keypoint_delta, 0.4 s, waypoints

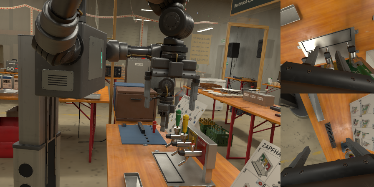R 86 117 623, 0 100 0, 100 0 8, 110. L 137 321 1108, 1 100 0, 35 0 94, 50. Base. Camera 1287, 1 15 99, 100 -7 0

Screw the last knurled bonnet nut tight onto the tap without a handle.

R500501500 L434530644498500501497501502 B500500500
